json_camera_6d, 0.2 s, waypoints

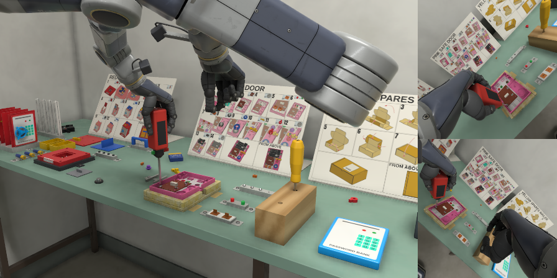R 17 -55 794, 1 96 27, 39 -25 89, 4, tips 18 33 106, 18 61 108, 6 44 74, -10 40 66, -21 39 59. L -130 -26 975, 0 97 24, -76 16 -63, 36, tips 12 -20 124, 21 -71 125, 5 -71 125, -12 -71 122, -28 -68 110. Base. Camera 428, -1 -96 -27
{"right": {"position": [0.017, -0.055, 0.794], "rotation": [-0.921, -0.099, 0.377, 0.390, -0.248, 0.887], "gripper": 0.004, "thumb": [0.018, 0.033, 0.106], "index": [0.018, 0.061, 0.108], "middle": [0.006, 0.044, 0.074], "ring": [-0.010, 0.040, 0.066], "little": [-0.021, 0.039, 0.059]}, "left": {"position": [-0.130, -0.026, 0.975], "rotation": [0.645, 0.184, -0.742, -0.764, 0.156, -0.626], "gripper": 0.036, "thumb": [0.012, -0.020, 0.124], "index": [0.021, -0.071, 0.125], "middle": [0.005, -0.071, 0.125], "ring": [-0.012, -0.071, 0.122], "little": [-0.028, -0.068, 0.110]}, "base": [0.000, 0.000, 0.000]}

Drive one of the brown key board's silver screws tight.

{"right": {"position": [0.017, -0.054, 0.794], "rotation": [-0.921, -0.099, 0.377, 0.390, -0.248, 0.887], "gripper": 0.004, "thumb": [0.018, 0.032, 0.106], "index": [0.018, 0.061, 0.108], "middle": [0.006, 0.044, 0.074], "ring": [-0.010, 0.041, 0.065], "little": [-0.021, 0.039, 0.059]}, "left": {"position": [-0.130, -0.027, 0.975], "rotation": [0.721, 0.165, -0.673, -0.692, 0.175, -0.700], "gripper": 0.020, "thumb": [0.009, -0.062, 0.107], "index": [0.021, -0.048, 0.118], "middle": [0.005, -0.059, 0.122], "ring": [-0.011, -0.061, 0.119], "little": [-0.027, -0.068, 0.110]}, "base": [0.000, 0.000, 0.000]}
